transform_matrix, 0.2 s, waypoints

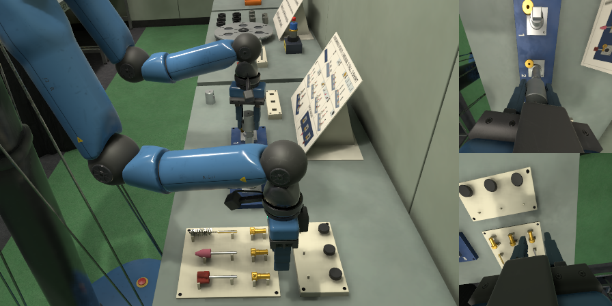R 443 -426 117, 0 0 -100, -26 -97 0, 36. L 514 27 146, 0 0 -100, 91 -42 0, 38. Base. Camera 257 -886 707, 17 80 -57, 97 -24 -5
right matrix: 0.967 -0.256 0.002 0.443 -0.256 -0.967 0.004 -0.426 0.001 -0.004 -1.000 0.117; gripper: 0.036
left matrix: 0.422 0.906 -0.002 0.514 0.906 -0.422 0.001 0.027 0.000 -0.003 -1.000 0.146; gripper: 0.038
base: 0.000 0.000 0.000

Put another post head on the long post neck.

right matrix: 0.964 -0.266 0.003 0.443 -0.266 -0.964 0.000 -0.426 0.003 -0.001 -1.000 0.118
left matrix: 0.422 0.906 -0.002 0.516 0.906 -0.422 0.001 0.026 0.000 -0.003 -1.000 0.143; gripper: 0.028
base: 0.000 0.000 0.001
